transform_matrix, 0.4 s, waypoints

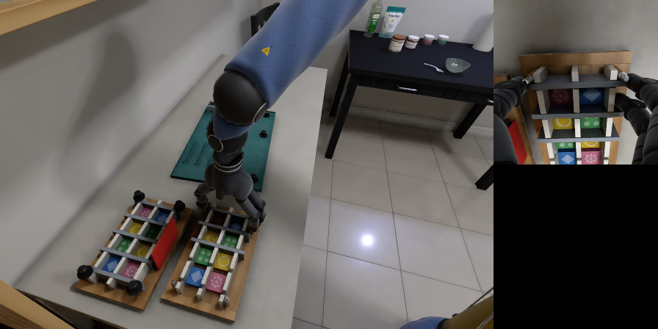R 297 -903 53, 0 -1 -100, -27 96 -1, 123, tips 0 -76 177, 15 73 178, -15 65 179. Base. Camera 598 -643 623, -58 -41 -70, -60 80 3
matrix: -0.963 -0.268 -0.004 0.297 -0.268 0.963 -0.011 -0.903 0.007 -0.010 -1.000 0.053; gripper: 0.123; thumb: 0.000 -0.076 0.177; index: 0.015 0.073 0.178; middle: -0.015 0.065 0.179
base: 0.000 0.000 0.000

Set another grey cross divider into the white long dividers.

matrix: -0.964 -0.268 0.002 0.297 -0.268 0.964 -0.009 -0.903 0.001 -0.009 -1.000 0.053; gripper: 0.118; thumb: 0.000 -0.075 0.177; index: 0.015 0.070 0.178; middle: -0.015 0.064 0.179
